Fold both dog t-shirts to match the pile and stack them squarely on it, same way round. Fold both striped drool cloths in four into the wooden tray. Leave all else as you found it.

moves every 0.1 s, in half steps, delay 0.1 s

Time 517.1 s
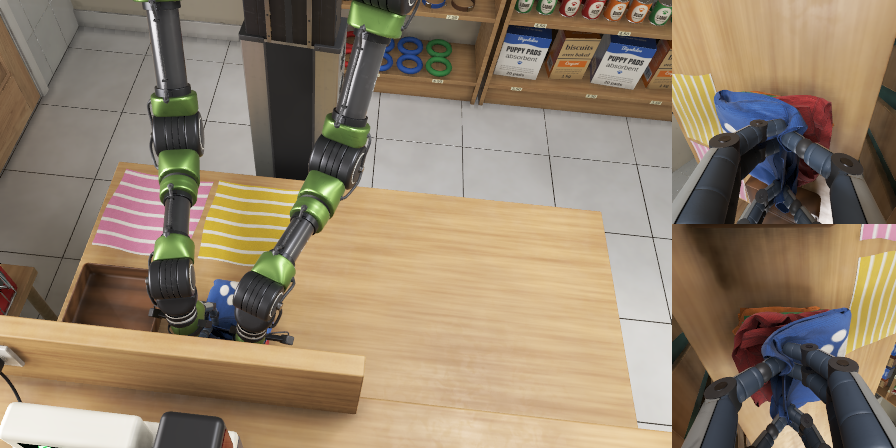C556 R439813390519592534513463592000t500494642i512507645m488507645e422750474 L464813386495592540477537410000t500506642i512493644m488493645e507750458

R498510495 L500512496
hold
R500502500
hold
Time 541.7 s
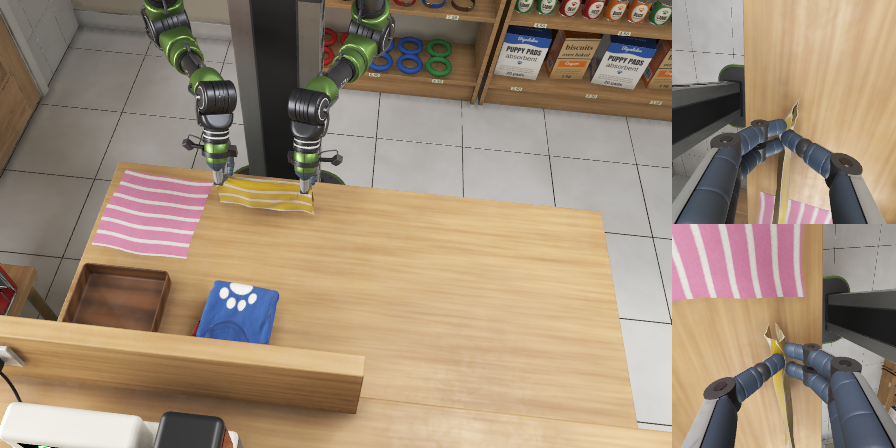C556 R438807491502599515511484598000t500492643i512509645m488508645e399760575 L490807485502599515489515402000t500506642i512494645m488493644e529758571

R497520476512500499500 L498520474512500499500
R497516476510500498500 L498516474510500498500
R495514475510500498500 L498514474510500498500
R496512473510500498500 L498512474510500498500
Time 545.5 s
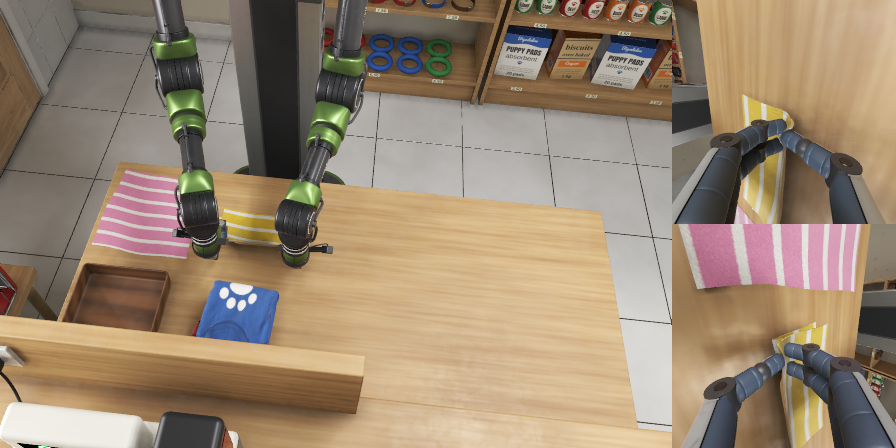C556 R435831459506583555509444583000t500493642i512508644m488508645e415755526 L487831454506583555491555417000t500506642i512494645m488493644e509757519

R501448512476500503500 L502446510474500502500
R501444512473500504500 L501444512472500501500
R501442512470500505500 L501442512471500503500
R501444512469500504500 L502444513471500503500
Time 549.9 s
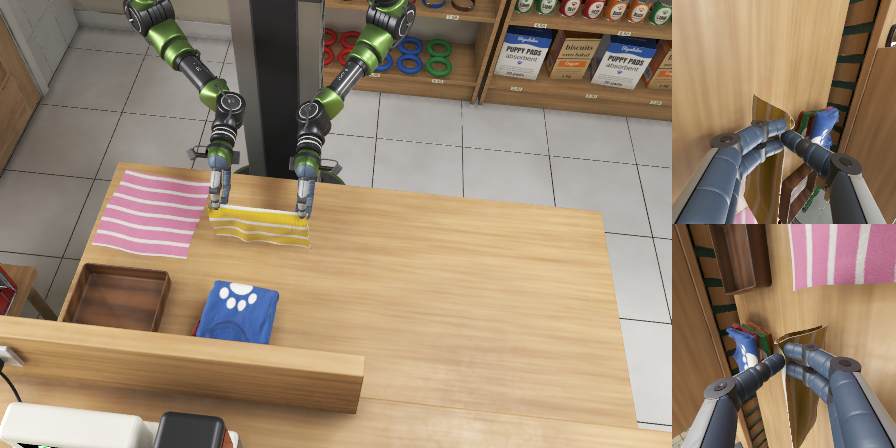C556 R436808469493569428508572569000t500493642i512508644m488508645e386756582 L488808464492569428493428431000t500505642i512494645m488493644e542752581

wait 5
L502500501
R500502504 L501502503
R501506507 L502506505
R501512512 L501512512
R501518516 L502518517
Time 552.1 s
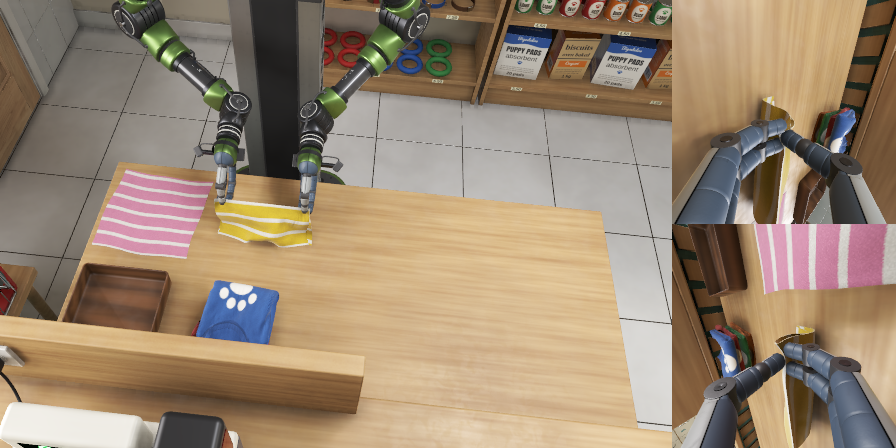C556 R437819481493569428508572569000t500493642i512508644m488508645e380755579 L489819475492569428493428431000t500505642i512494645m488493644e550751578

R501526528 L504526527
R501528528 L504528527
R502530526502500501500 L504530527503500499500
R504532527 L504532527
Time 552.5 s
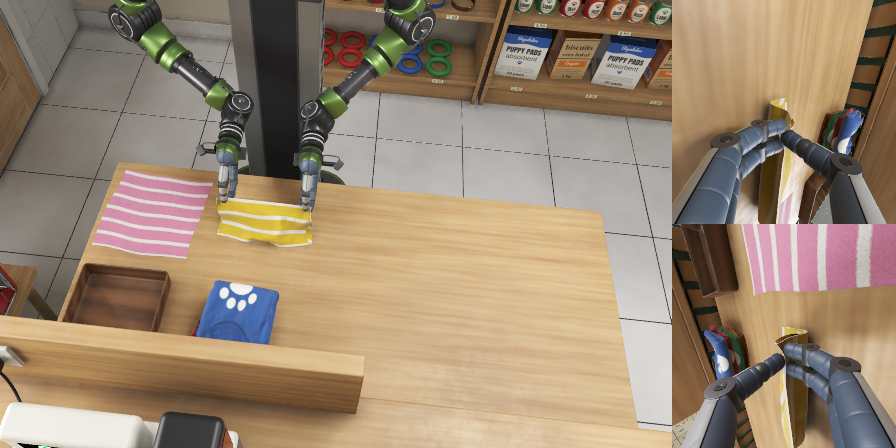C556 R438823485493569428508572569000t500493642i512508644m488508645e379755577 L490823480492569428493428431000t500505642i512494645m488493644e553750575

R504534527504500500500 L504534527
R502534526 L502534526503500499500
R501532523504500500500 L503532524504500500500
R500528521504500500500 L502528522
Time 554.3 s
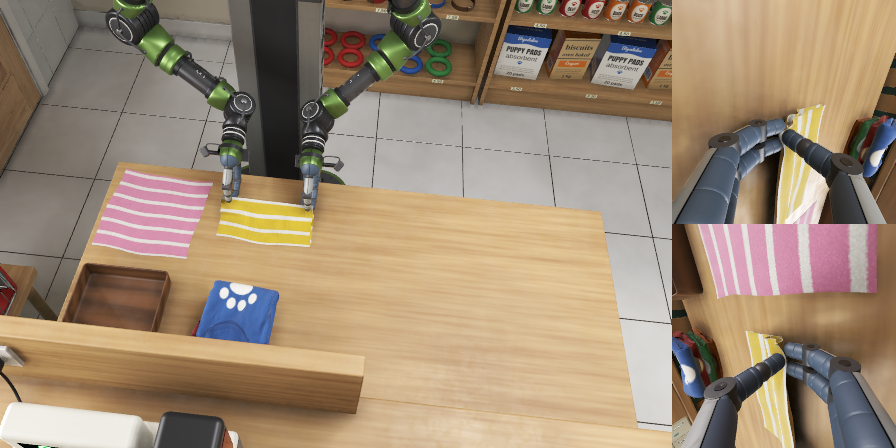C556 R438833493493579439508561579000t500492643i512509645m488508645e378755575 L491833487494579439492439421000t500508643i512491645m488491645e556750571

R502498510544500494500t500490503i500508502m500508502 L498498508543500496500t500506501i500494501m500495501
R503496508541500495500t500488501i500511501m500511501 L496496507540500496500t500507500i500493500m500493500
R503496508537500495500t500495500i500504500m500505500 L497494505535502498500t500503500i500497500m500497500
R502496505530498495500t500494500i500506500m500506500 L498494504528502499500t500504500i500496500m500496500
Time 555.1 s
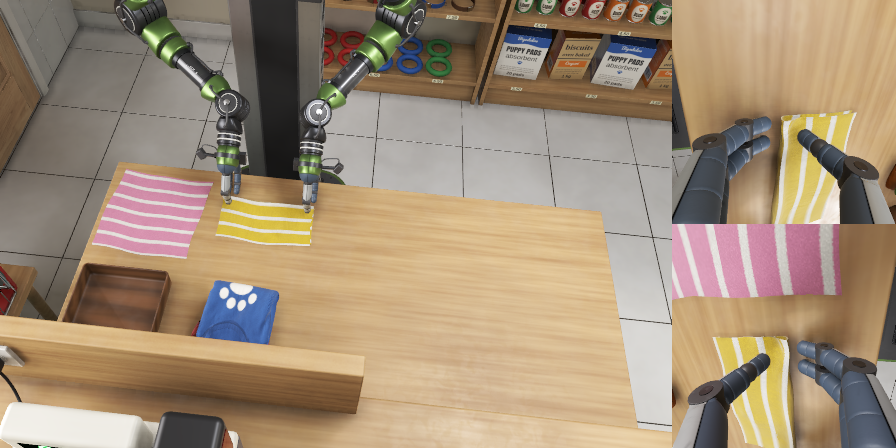C556 R439833495497596471510529595030t500476645i512523647m488523647e382755582 L491833490497596471490471405029t500524646i512478647m488477647e547750581

L500500500
hold
hold
R499492502503500499500 L500492500503496499500t500501500i500499500m500499500
R497484501507500499500 L498480499507494499500t500503500i500496500m500497500
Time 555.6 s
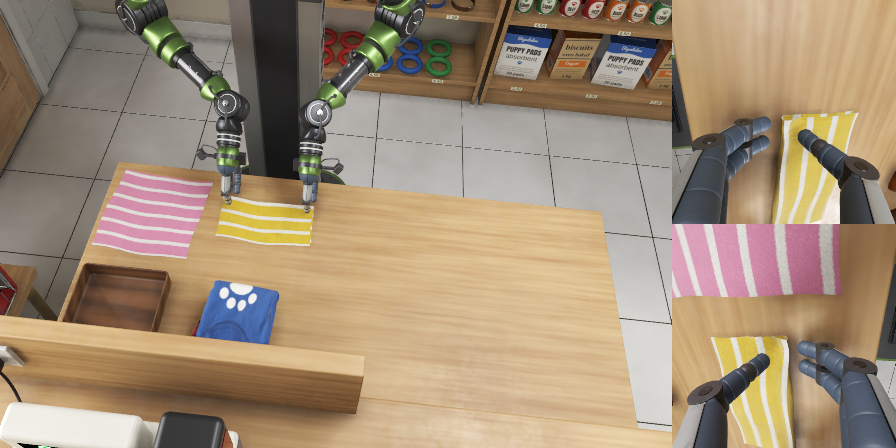C556 R439833495498596472510528596030t500476645i512523647m488523647e382755582 L491833490497596472490472404030t500524646i512477647m488477647e547750581

R496470498512500499500 L496466495512488499500t500504500m500497500
R496460495514500499500 L494456495516482499500m500497500
R494456495516500499500 L491456495516478499500t500504500i500496500m500496500
R490458493516502499500 L491462495516474499500
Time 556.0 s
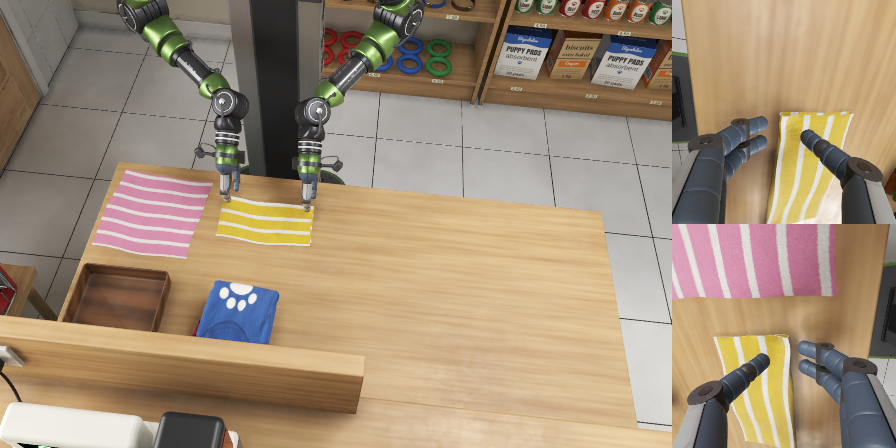C556 R438829495498597477510523597030t500476645i512523647m488523647e383755584 L491829489499597477495477403036t500527646i512474647m488474647e546751581

R489466492514502499500 L489474494513474500500t500504500i500496500m500496500
R485472490513502498500 L489486494512472499500
R477478488512502499500 L486494493509472500500t500504500i500496500m500496500
R470480484510502498500t500501500i500499500m500499500 L484498492509470500500
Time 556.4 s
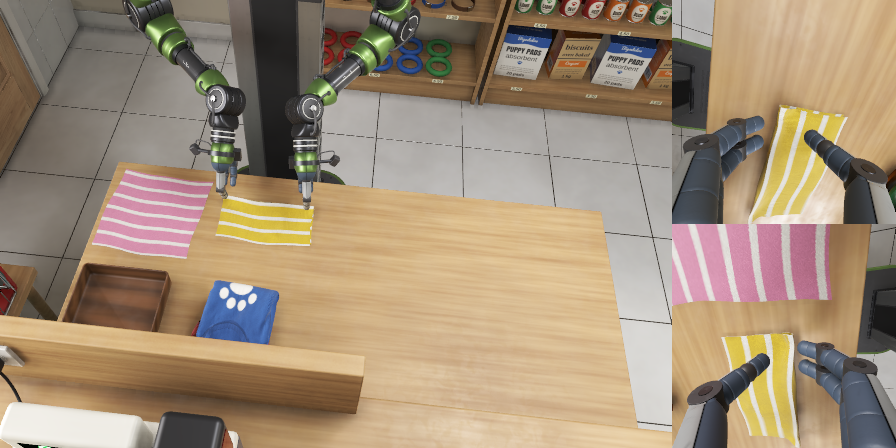C556 R437824494498599485511515598030t500476645i512523647m488523647e386755585 L489824489501599484508484402045t500531646i512470647m488470647e544753577

R463482480510504498500 L481500490508468502500t500504500i500495500m500495500
R456482477510506498500 L479502489508464502500m500497500
R450484474509506500500 L476502490506462501500t500505500i500495500m500495500
R447484472507508499500i500499500m500499500 L474502489506460501500t500503500m500497500
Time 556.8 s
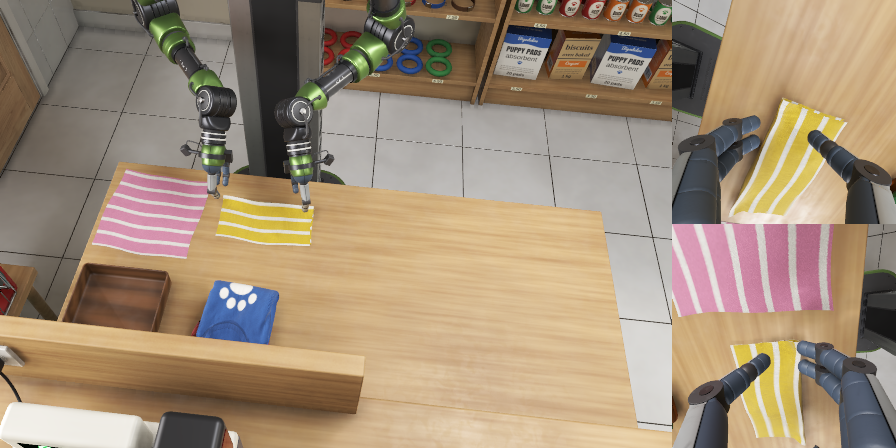C556 R432821491499600490513510599029t500477645i512522647m488522647e390756587 L487824487503599489525489404053t500535646i512465647m488466647e540756571

R445486471507508499500 L474502489506460501500t500505500i500495500m500495500
R444486473507508499500 L473502488505460503500
R444488473507508499500t500501500 L471502487505458503500t500505500i500495500m500495500
R446488474505508498500 L469502486505458503500
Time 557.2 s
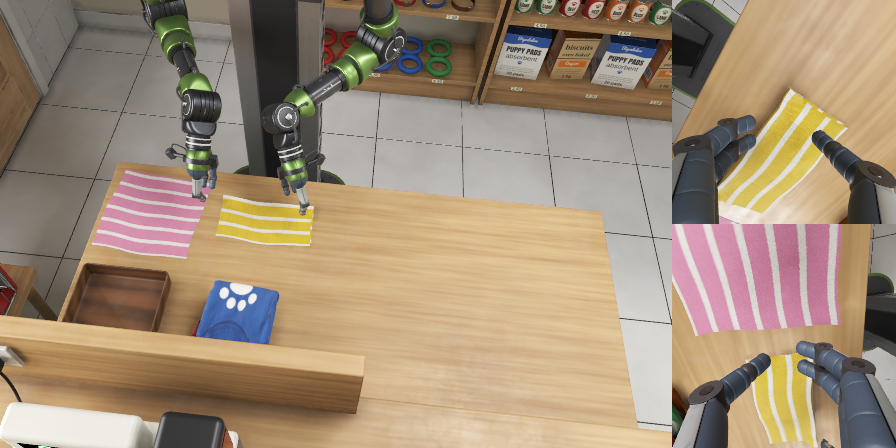C556 R424819487499600495517505598028t500477645i512521647m488522647e397757588 L483825485504600493545492411062t500540646i512461647m488461647e534759564

R449490473505508498500 L469502486505456503500t500505500i500495500m500495500
R451492477504506500500m500499500 L469502486505456503500m500496500
R457494479504506500500 L469502486503456504500t500505500i500496500m500495500
R464494483 L467502485503458504500t500504500i500496500m500495500
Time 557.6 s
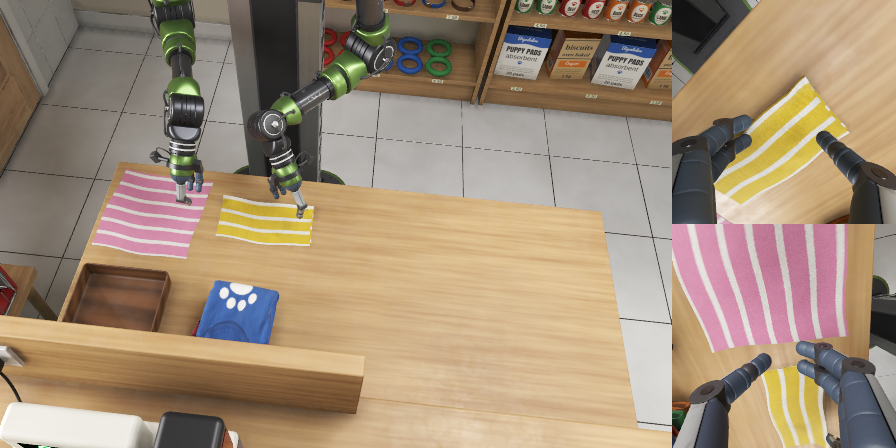C556 R415817483500600498521502598027t500478645i512521647m488521647e402758586 L478825483503600496564495423072t500545646i512456647m488456647e527761558

R473494488502504501500 L469502486503458504500t500504500i500496500
R481496492 L468504488503460504500t500504500i500495500m500495500
L470504489504460502500
Rm500501500 L470504489503462504500t500504500i500496500m500496500
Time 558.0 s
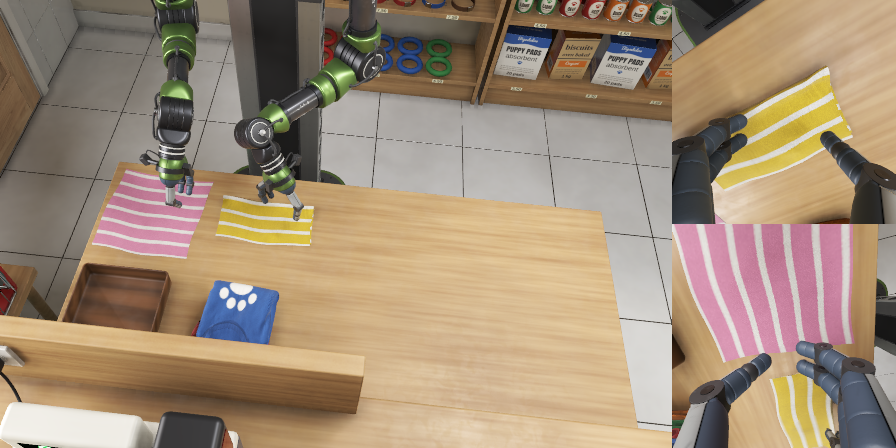C556 R410817480500600500523500597026t500478645i512521647m488521647e405758584 L473826481502600498579498439082t500550646i512451647m488451647e521762551

L473504488503464504500i500497499
L474504489501466503500t500504499i500497499m500497499
L475504491501468503500
L477504492501470503500i500497500m500497500
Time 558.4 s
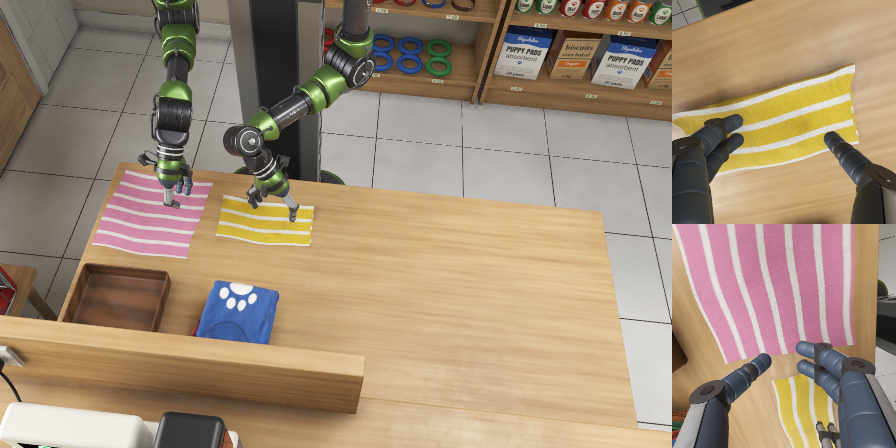C556 R410816480500600500523500597027t500478645i512521647m488521647e405758583 L469827479500600500590500456089t500554646i512447647m488448647e515762546

L479506493502474501500t500501500i500498500
L483506493502476501500t500501500i500498500m500498500
L485506494502480501500
L488506496501484503500
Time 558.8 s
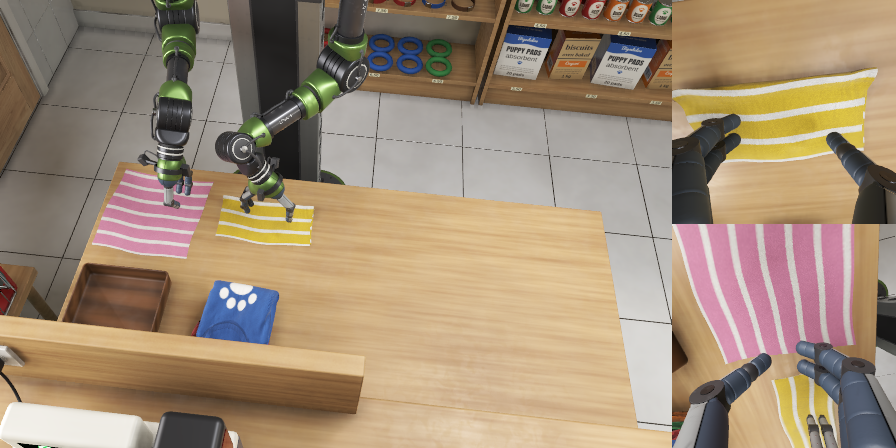C556 R410816480500600500523501597027t500478645i512521647m488521647e405758583 L465828478499600500595501470094t500556645i512445647m488445647e511761542

L490506497499488502500
L494506499
L497506501
L499508502500498500500
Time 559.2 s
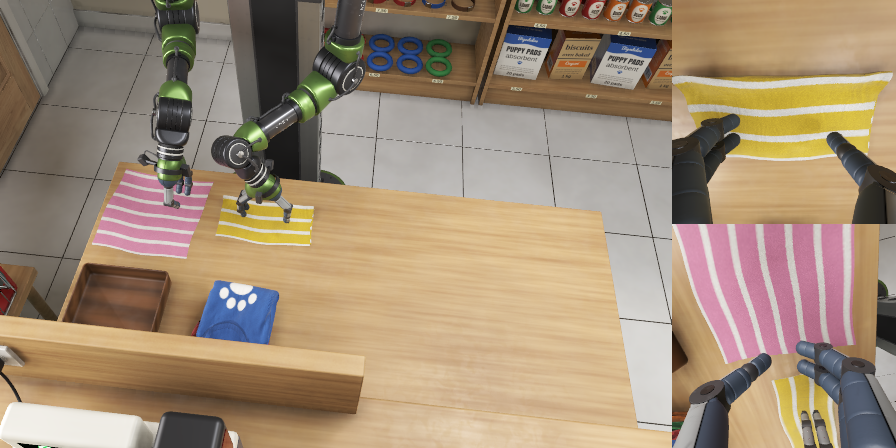C556 R410816480500600500523501597027t500478645i512521647m488521647e405758583 L463829477499600500597501477095t500556645i512445647m488444646e509761540

L500512500
L502514501
L502518501
L501518503
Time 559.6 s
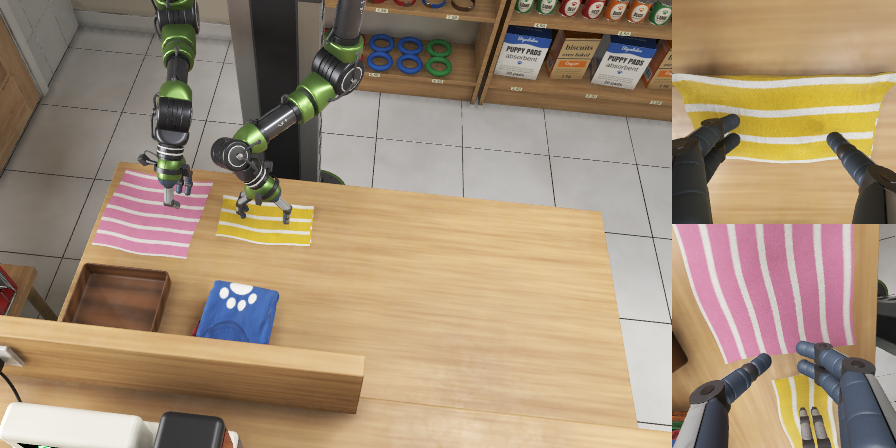C556 R410816480500600500523500597027t500478645i512521647m488521647e405758583 L463830477499600501598501478095t500556645i512445647m488444646e508761539

L501518503
L501518503
L501518503
L500516500
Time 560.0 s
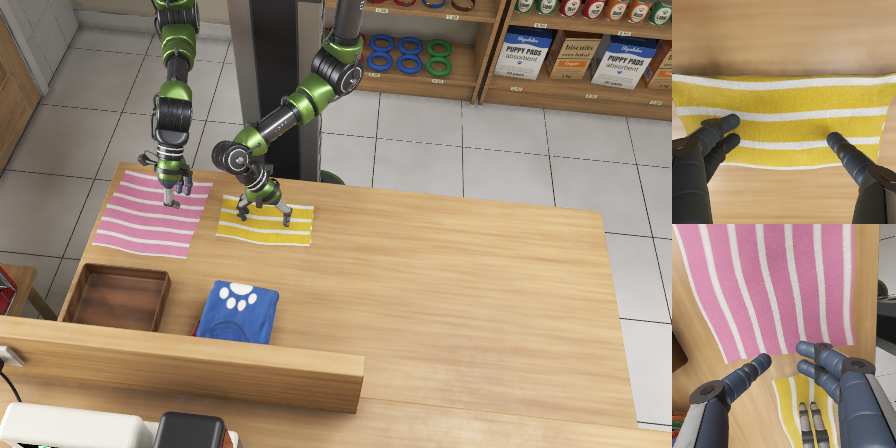C556 R410816480500600500523500597027t500478645i512521647m488521647e405758583 L463833477499600501598501478095t500556645i512445647m488444646e508761539

L502512501
L502508501
hold
L501502503t500501500
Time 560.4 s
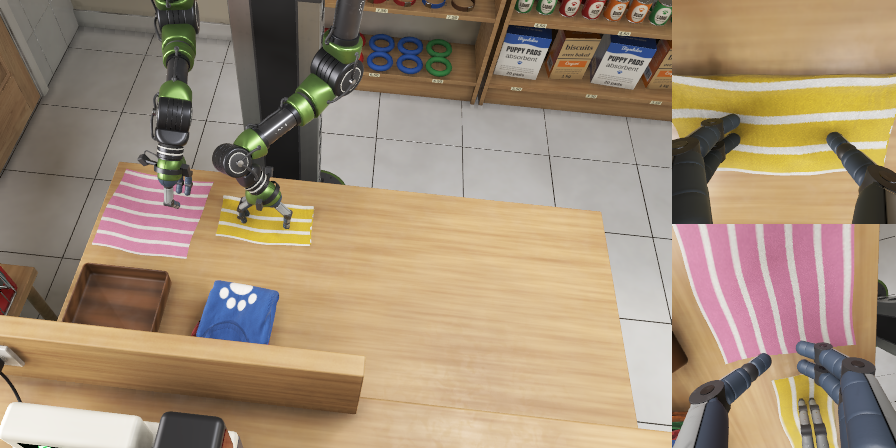C556 R410816480500600500523501597027t500478645i512521647m488521647e405758583 L463836477499600501598501478095t500556645i512445647m488444646e507761538

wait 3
Lt500501501
hold
R502498501
Lt500501500
hold
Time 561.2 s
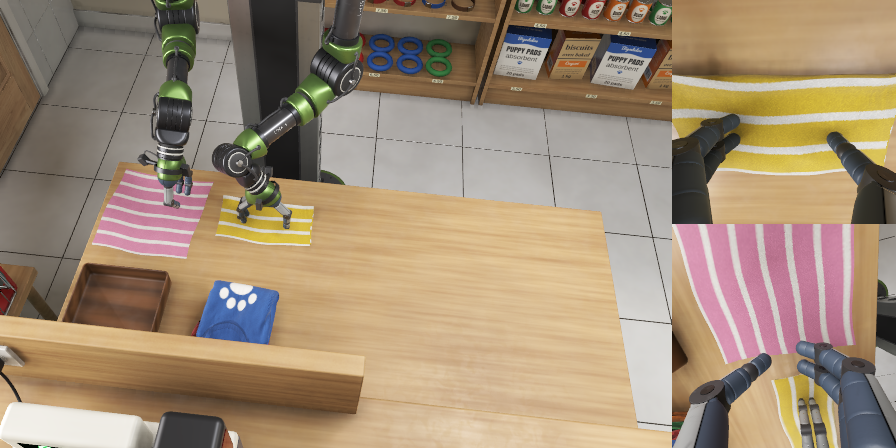C556 R410816480500600500523501597027t500478645i512521647m488521647e405758583 L463836477499600500598501478095t500557646i512444647m488444646e507761538

hold
hold
L502504501t500501500
L502504501501500503500
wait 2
L502506501501502503500
L502506501501506503500
L502506501501508503500
L503506499501512503500
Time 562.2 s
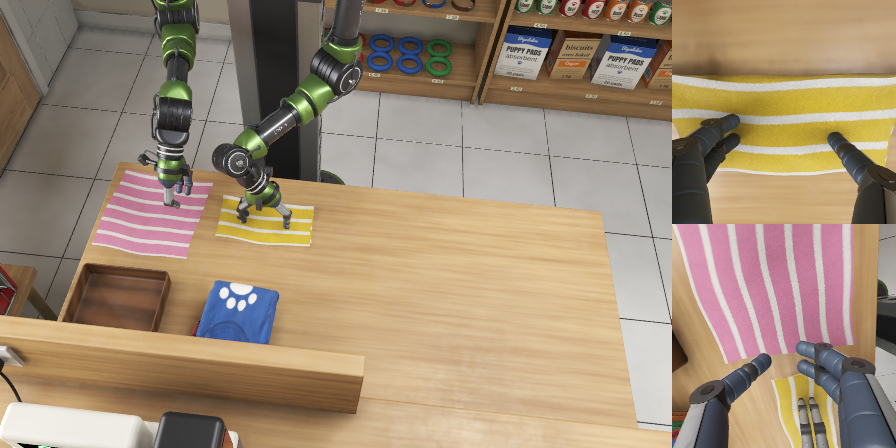C556 R410816480500600499523501597027t500478645i512521647m488521647e405758583 L463836477499600500598501478096t500557646i512444647m488444646e507761538

L503504499499514502500
L502504496499518502500
L502504496501520503500
L502504496502522501500
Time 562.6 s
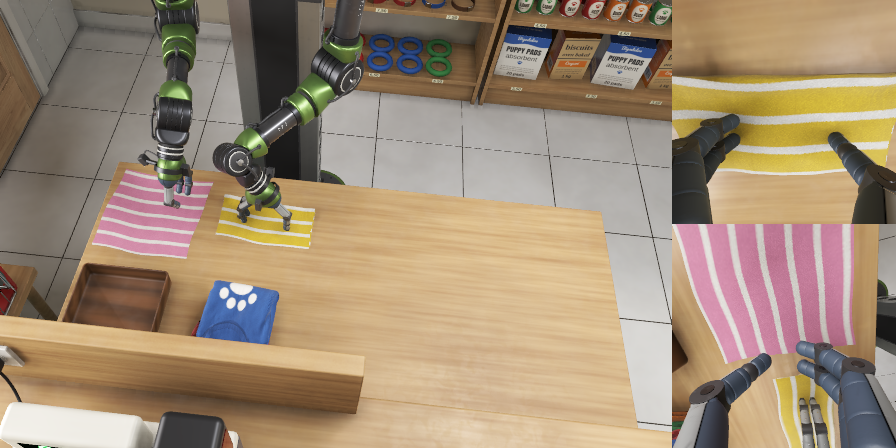C556 R410816480500600499523501597027t500478645i512521647m488521647e405759583 L463836476499600500596501472097t500558646i512444646m488444646e508761539

L502504496502526501500
L502504496502528501500t500499499
L500504496501530503500
L500504496501532503500t500499500
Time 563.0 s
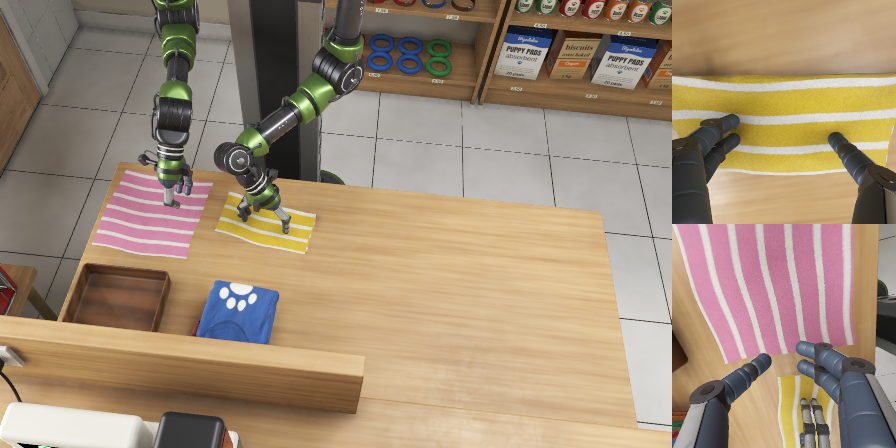C556 R410816480500600500523501597027t500478645i512521647m488521647e405759583 L463836475499600501592501460097t500558645i512444646m488444646e508761540

L500504496499532502500
Lt500499501
hold
Lm500500501
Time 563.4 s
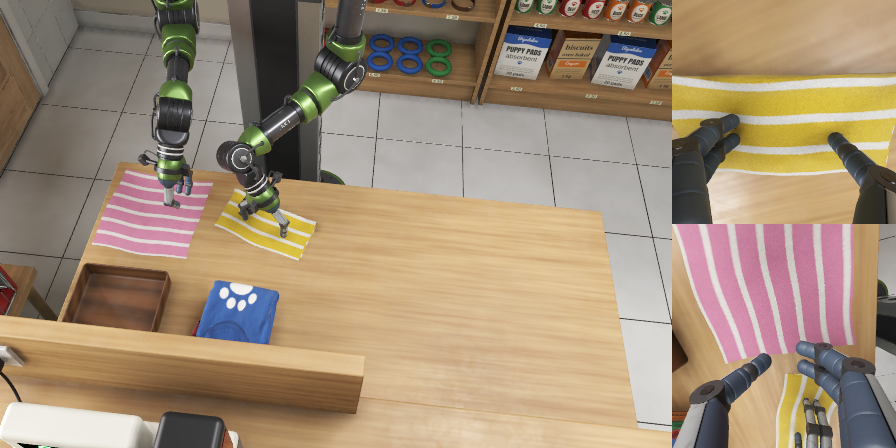C556 R410816480500600499523501597027t500478645i512521647m488521647e405759583 L463836474499600501585502447096t500557645i512444646m488444646e510761541

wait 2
L501504503502502501500
Lt500498501
hold
L502506501500504500500
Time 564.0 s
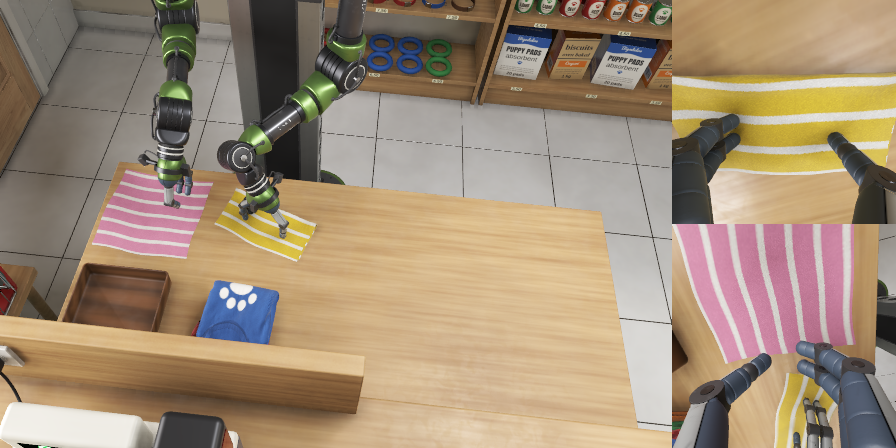C556 R410816480500600499523501597027t500478645i512521647m488521647e405759583 L463836474499600501583502445096t500557645i512444646m488444647e510761541

L502506501500512500500m500500499
L501506498502522501500
L502506496502532501500
L501504494501536503500t500499500
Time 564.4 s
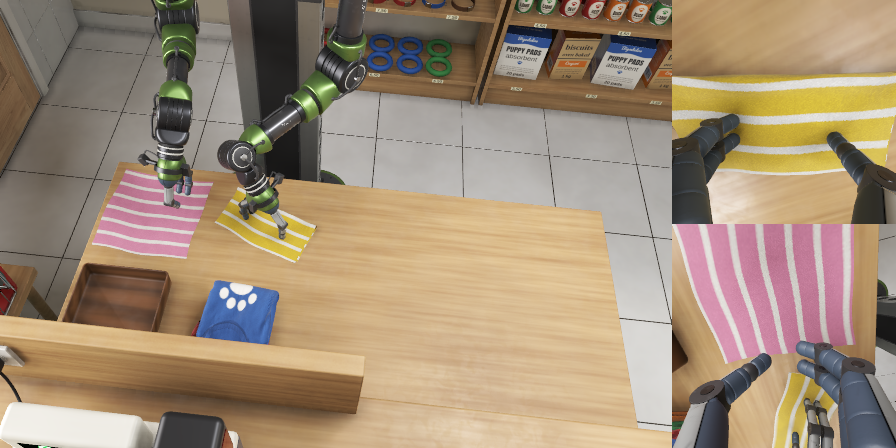C556 R410816480500600499523501597027t500478645i512521647m488521647e405759583 L463836474499600501580501440096t500557646i512444646m488444646e510761541

L501504494501538503500
L501504494501540503500
L499504493502540501500
L501504494502542501500
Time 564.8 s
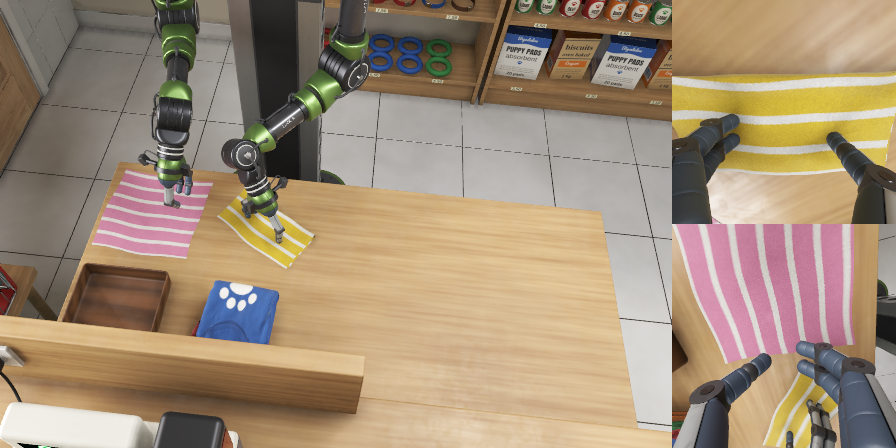C556 R410816480500600499523501597027t500478645i512521647m488521647e405759583 L463836473499600501567501426095t500556646i512444646m488444646e512761543

L501504494502540501500
L501504494501542503500
L500504491501540503500t500501500
L500504491501540503500
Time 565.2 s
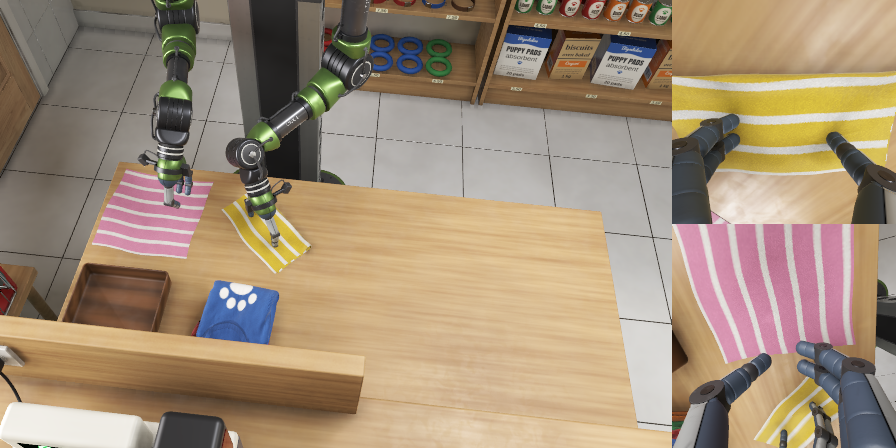C556 R410816480500600499523501597027t500478645i512521647m488521647e405759583 L463836471500600501550501413095t500556646i512444646m488444646e514762545

L502504492502540501500
L501504494502540501500
L501504494502540501500
L499504493502538501500
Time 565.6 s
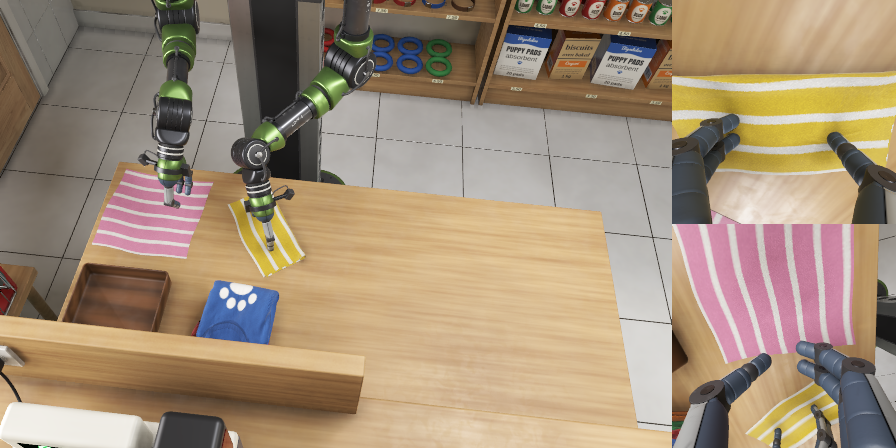C556 R410816480500600499523501597027t500478645i512521647m488521647e405759583 L463836470500600502531502405096t500557645i512444646m488444646e516762546

L501504494502536501500
L500504496502536501500
L500504496502534501500
L500504496502532501500
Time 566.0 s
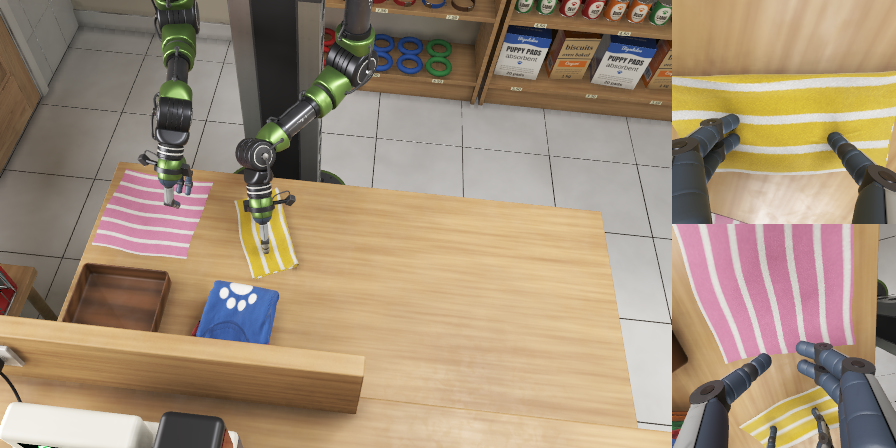C556 R410816480500600499523501597027t500478645i512521647m488521647e405759583 L462836469500600502513502401096t500557645i512444646m488444646e517762547

L500504496500530500500
L500504496500528500500
L500504496502526501500
L500504496502524501500
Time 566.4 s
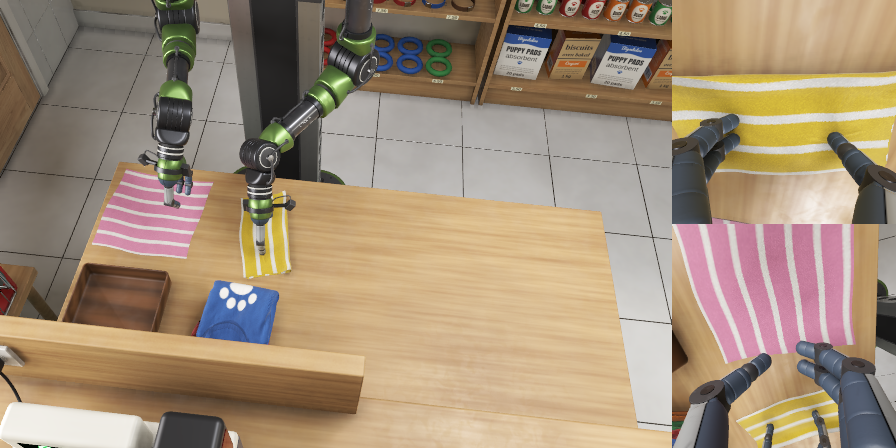C556 R410816480500600499523501597027t500478645i512521647m488521647e405759583 L462836468501600501497501400096t500557645i512444646m488444646e518762548

L502504496502522501500m500500501
L501504498502520501500
L501504498502518501500
L500504500502514501500t500500501
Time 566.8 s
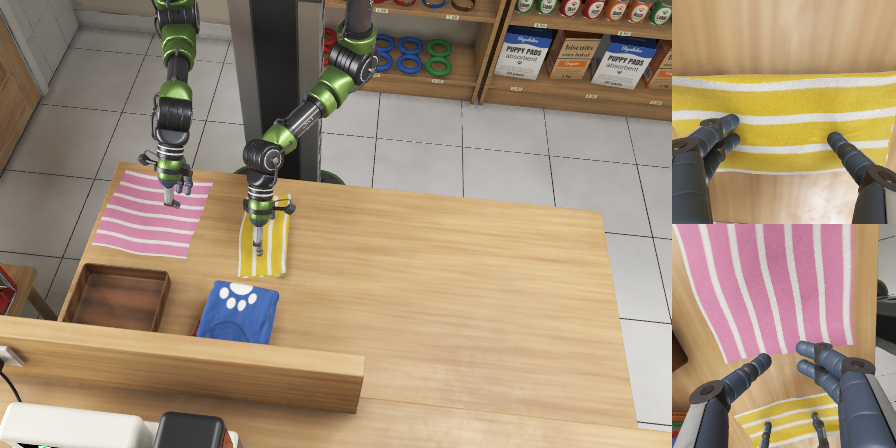C556 R410816480500600499523501597027t500478645i512521647m488521647e405759583 L462836467500600501486501401096t500557645i512444646m488444647e518762549

L502504501501510498500
Lm500501500
L501506503501504498500
L501506503i500501500
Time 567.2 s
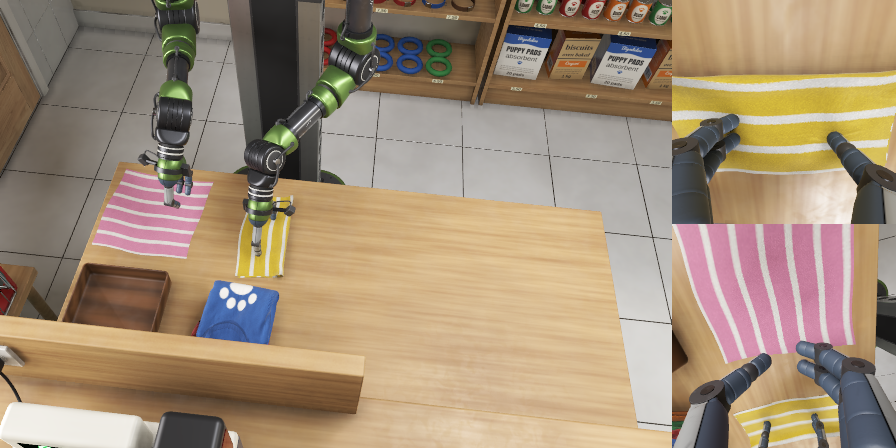C556 R410816480500600499523501597027t500478645i512521647m488521647e405759583 L462836467501600501481501402096t500557646i512444646m488444647e518762549

Lt500496500i500505500m500503500
Lt500492501i500508501m500506501
Lt500490501i500508501m500507501
Lt500493500m500506500
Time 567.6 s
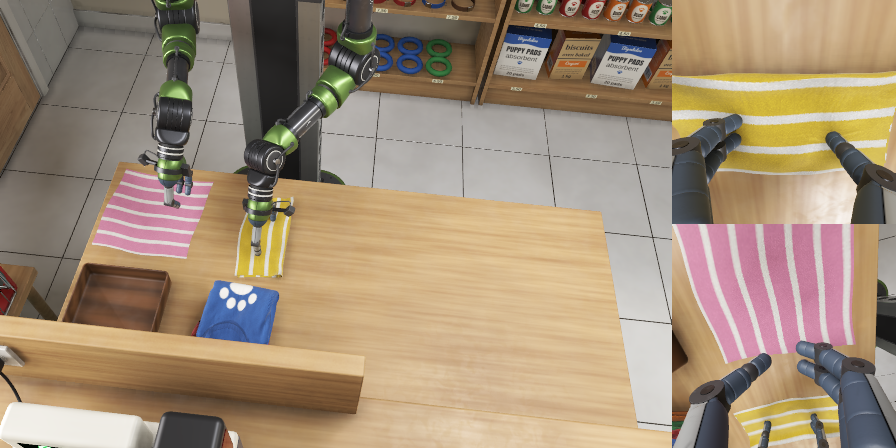C556 R410816480500600499523501597027t500478645i512521647m488521647e405759583 L462836466501600501480501402090t500554646i512448647m488446647e518762549

Lt500496500i500503500m500504500
hold
Li500502500
Lt500499500
hold
R502500501 L504502502t500500499i500501500m500501500
R504500500501500498500 L504498502i500499500m500500499
R510502498 L504488502t500506500i500493500m500495500
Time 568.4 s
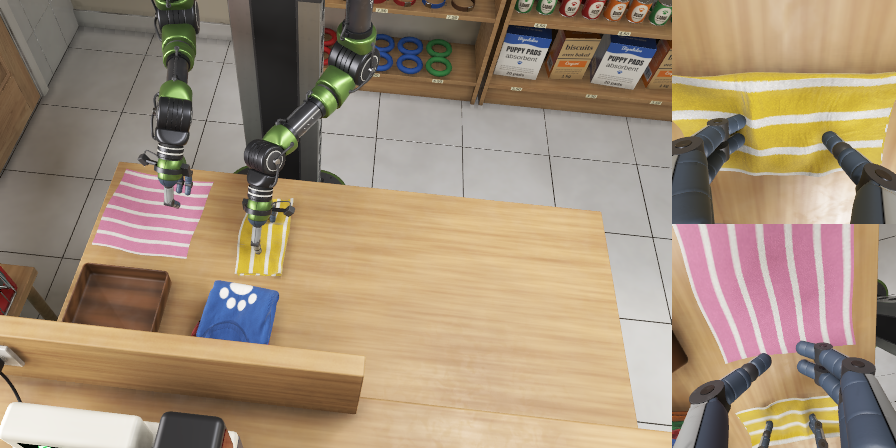C556 R410816480500600499523501597027t500478645i512521647m488521647e405759583 L462836467501600501480502402084t500551646i512451647m488449647e518762549

R515502497 L504478502t500507500i500492500m500494500
R521506495501498498500 L504472502
R526508493 L504474502t500501500i500498500m500499500
R531510492499496497500 L504480502t500501500m500499500
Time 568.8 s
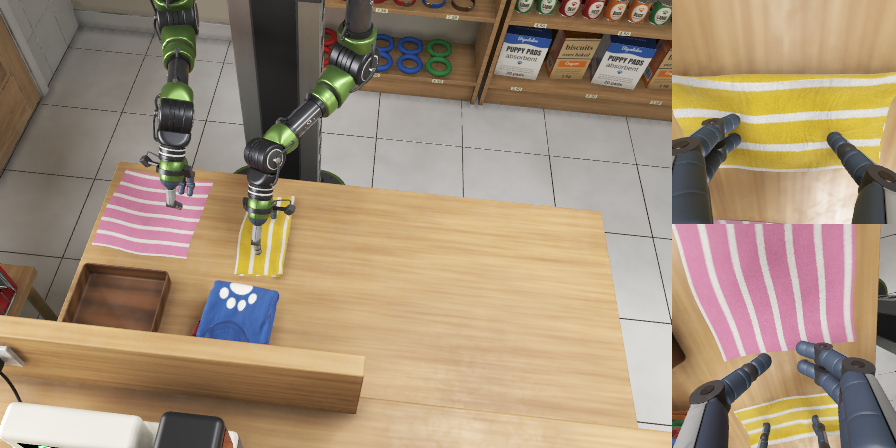C556 R412817479501600500523500597027t500478645i512521647m488521647e404759582 L463833467501600502480502402096t500557645i512444647m488445647e518762549

R536512492499496497500 L505488503t500499500m500500499
R541512490500496496500 L506492501501500503500t500497500i500501500m500502500
R547514488500496496500 L509496500t500489501i500507501m500508501
R550514486500496496500 L512496499501498503500t500495500i500504500m500505500
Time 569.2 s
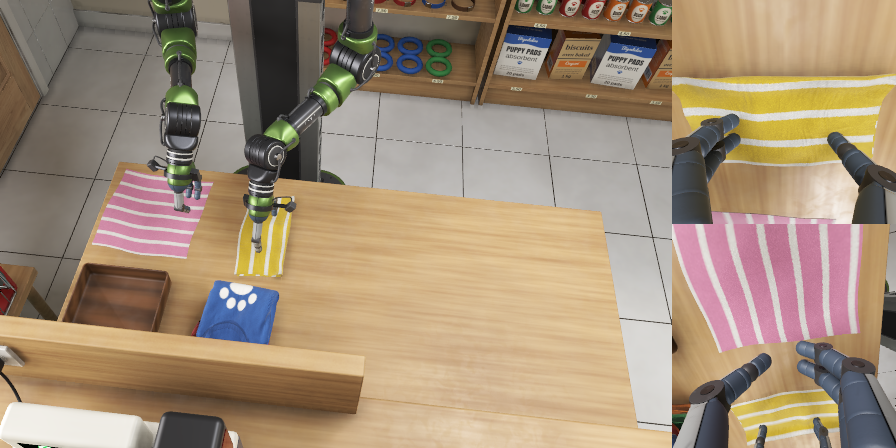C556 R417819478502600500521500598027t500478645i512521647m488521647e403759580 L463831467501600502480502402095t500557645i512444647m488445646e519762550

R553516485500494496500 L513496500501496503500t500497500i500503500
R553516485500494496500 L513496500500496504500t500497499i500503499m500504499
R556518484501494494500 L516496499502496505500t500496500i500504499m500504500
R558518485501494494500 L516498499502496505500t500495500i500509500m500505500
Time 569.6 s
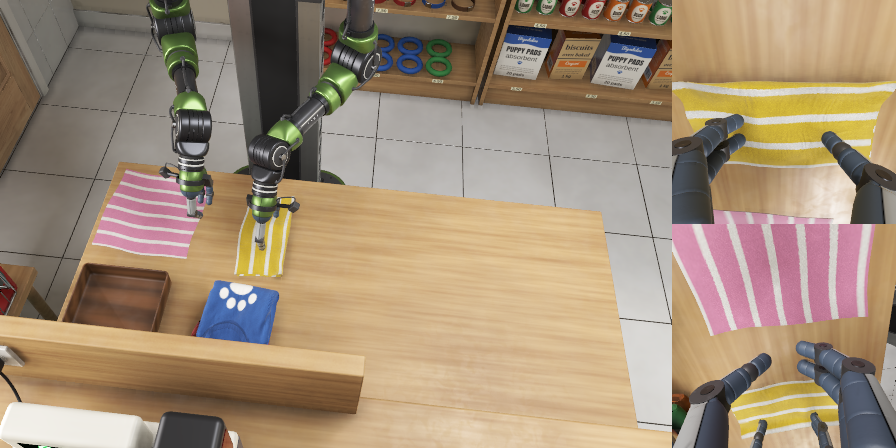C556 R425821475504600500518499598027t500478645i512521647m488521647e403760576 L465830466499600503482502402083t500550646i512449647m488451646e519762551

R558518485499494493500 L518498500502496505500t500495500i500506500m500506500
R558516485 L518498500502494505500t500495500i500510500m500505500
R555516486500496496500 L521498500502494505500t500494500i500505500m500506500
R555516486500496496500 L519498499502494505500t500493500i500506500m500506500
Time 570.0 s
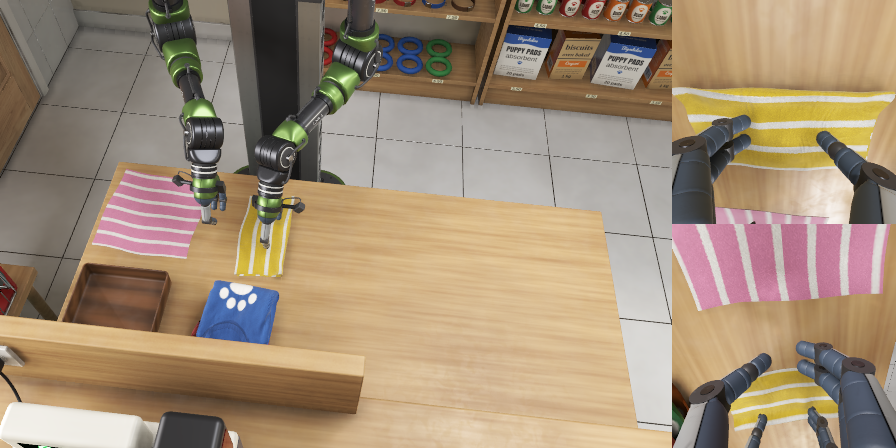C556 R433824473507600501515498599027t500478645i512521647m488521647e403761571 L467830466496600503484503401070t500544645i512457647m488457646e520762552

R553516485501494494500 L519498499502496505500t500493500m500506500
R550516486 L517498498501496507500t500497500i500504500
R548514487500494496500 L516498499499496506500t500494500i500506500m500506500
R542514488500496496500 L516498499500494504500t500489500i500512500m500512500
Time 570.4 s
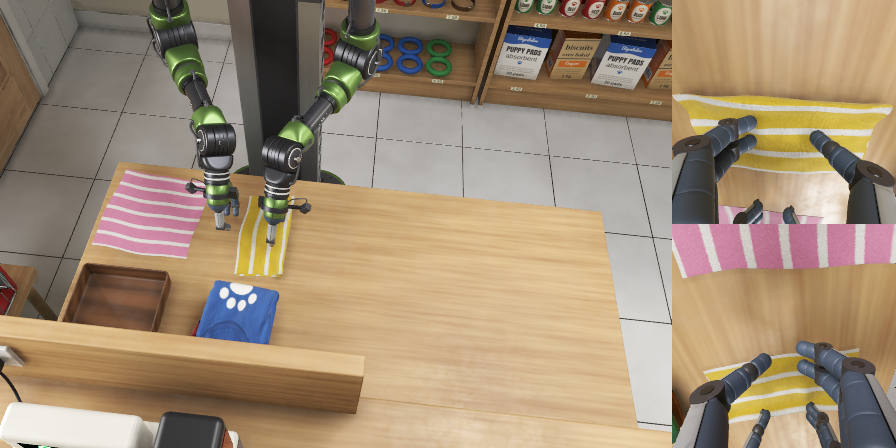C556 R442827470509600502513497599027t500478645i512521647m488521647e404761566 L470830466493600504486503401057t500537645i512463647m488463646e521761554

R539512491500496496500 L515498501500496504500t500494499i500504499m500504499
R533510493 L513500500501496503500t500497500i500503500m500502500
R529508493499496497500 L511500501501496503500t500495500i500505500m500505500
R522506493 L509500500501498503500t500496500i500505500m500504500
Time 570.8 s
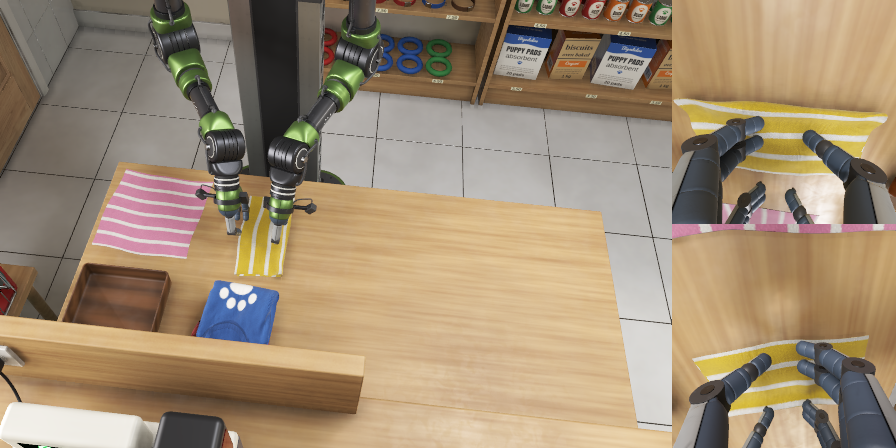C556 R448829469511599502511497599027t500478645i512521647m488521647e406762562 L472830465490599504489503401042t500529645i512470646m488470646e521761555

R515504497 L506498501501498503500t500495500i500505500m500504500
R510502498 Lt500497500i500505500m500504500
R504500500501500498500 L502498501t500499500i500501500m500501500
Lt500494498i500505499m500504499
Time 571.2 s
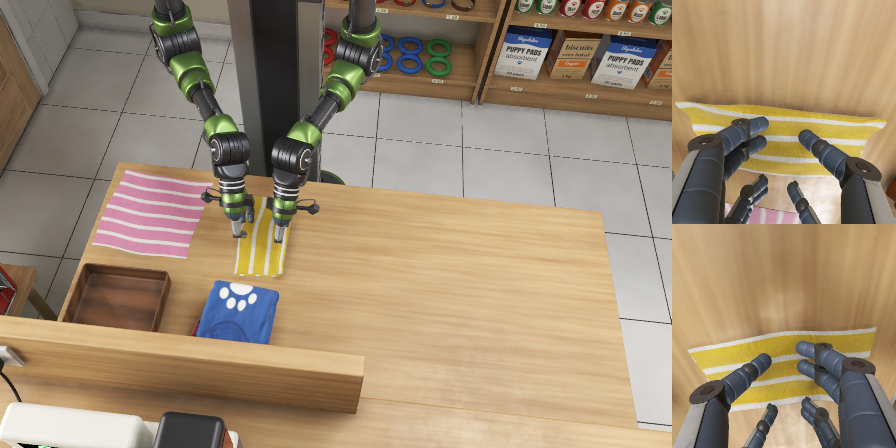C556 R451830468512599502509497600027t500478645i512521647m488521647e407762560 L474830465489599505490503401032t500524645i512476647m488475646e521761556

Lt500499500i500501500m500503500
Lt500494499i500505499m500504499
Lt500489497i500509498m500509498
Lt500502501i500499501m500500501
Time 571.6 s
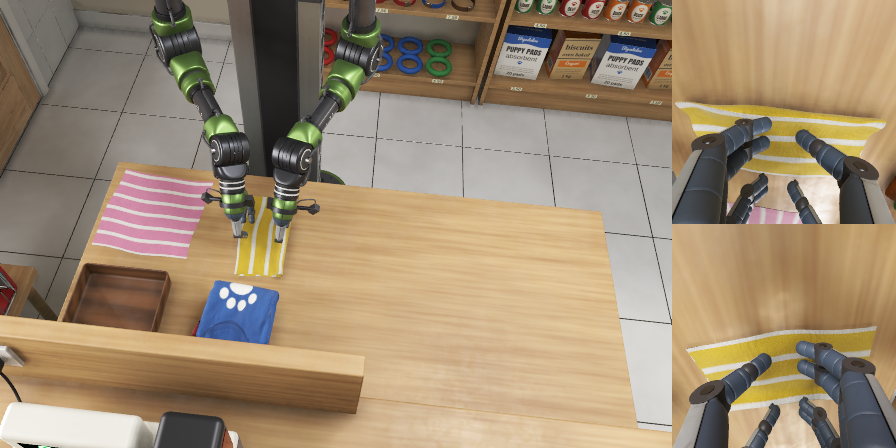C556 R451830468513599502509496599027t500478645i512521647m488521647e407762560 L474830465488599505490503401025t500521645i512479646m488478646e521761556

hold
Li500495501
hold
L498498504
